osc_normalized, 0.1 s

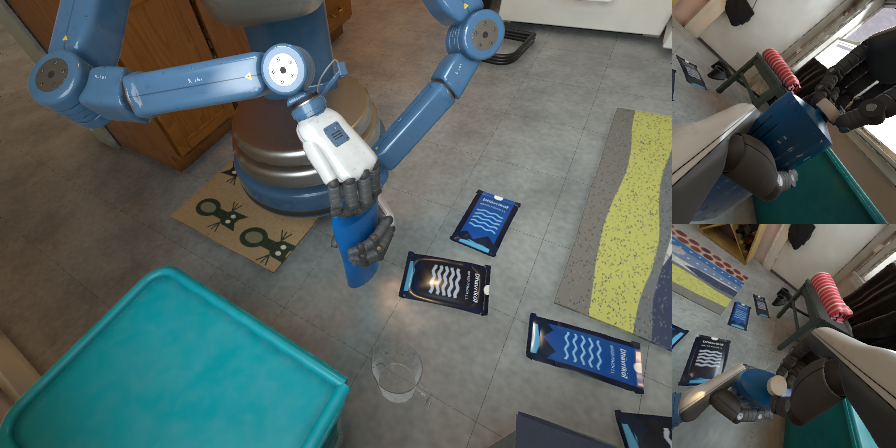R 635 175 464, 2 -7 -100, 76 65 -3, 30, tips 21 36 176, 30 92 178, 6 81 178, -17 77 173, -40 80 155. L 669 144 340, 73 -68 1, -68 -73 -3, 29, tips 21 -40 176, 29 -91 177, 6 -90 177, -18 -91 172, -38 -95 155. Camera 1134 203 1009, -62 -9 -78, 3 99 -14

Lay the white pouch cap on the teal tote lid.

[-0.005, 0.001, -0.002, 0.009, 0.019, 0.214, 0.85, 0.013, 0.089, -0.038, -0.001, -0.047, -0.019, 0.006, -0.027, -0.013, 0.000, 0.000, 0.000, 0.000, 0.000, 0.000, 0.000, 0.000, 0.000, 0.000, 0.000, 0.000, 0.78, 0.000, 0.000, 0.000, 0.000, 0.000, 0.000, 0.000, 0.000, 0.000, 0.000, 0.000, 0.000, 0.000, 0.000, 0.000]
